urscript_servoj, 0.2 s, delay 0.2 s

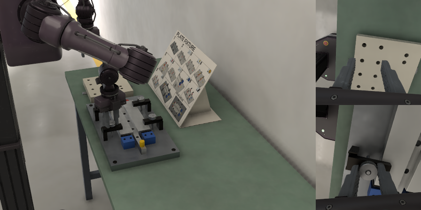R joints 67 33 -106 118 -73 -31 64, 284 -96 92, 0 0 -100, 95 31 0, 29. L joints 93 97 -116 120 -70 -12 25, 302 416 166, 0 0 -100, 100 6 0, 42. Torso joints 917. Base. Camera 4 -1433 963, 28 82 -50, 94 -33 0
servoj([1.1675, 0.5835, -1.8527, 2.0559, -1.2680, -0.5343, 1.1206]) # right
rq_move(188) # right
servoj([1.6297, 1.6870, -2.0236, 2.0931, -1.2290, -0.2041, 0.4328]) # left
rq_move(157) # left
set_torso([0.917])
set_base([0.000, 0.000, 0.0000])

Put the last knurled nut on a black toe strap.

servoj([1.1790, 0.5821, -1.8614, 2.0647, -1.2612, -0.5258, 2.0882]) # right
rq_move(255) # right
servoj([1.6319, 1.6903, -2.0203, 2.0958, -1.2342, -0.2029, 0.4329]) # left
set_torso([0.915])
